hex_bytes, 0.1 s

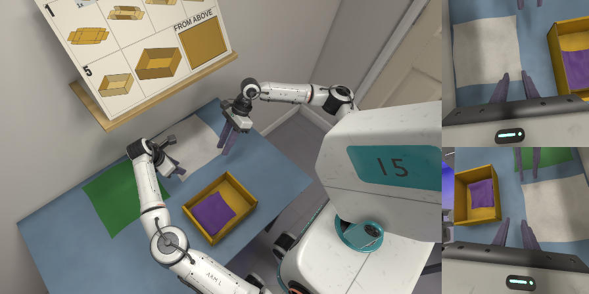R 28 864 552, -33 87 -38, -43 22 88, 32. L -140 903 487, 32 91 27, 65 0 -76, 35. Base. Camera 969, 2 84 54, 100 -2 0

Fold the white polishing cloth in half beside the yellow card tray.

7DA88A84D7E17DD765BF88367EF84B800800800BA7800800800
